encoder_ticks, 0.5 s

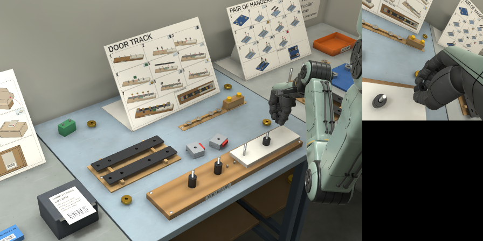R joints 33 13 103 11 -80 -17, 584 -257 947, 1 -1 -100, 97 -25 1, 14, tips 20 38 149, 31 71 150, 9 72 150, -13 50 69. Torso joints 736. Base. Camera -361 664 1812, 71 -41 -57, -48 -88 4
2419,2191,3221,2171,1142,1855,14,20,38,149,31,71,150,9,72,150,-13,50,69,736,0,0,2048

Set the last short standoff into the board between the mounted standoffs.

2284,2086,3430,2137,1042,1920,0,21,58,143,29,62,147,8,61,146,-13,51,67,736,0,0,2048
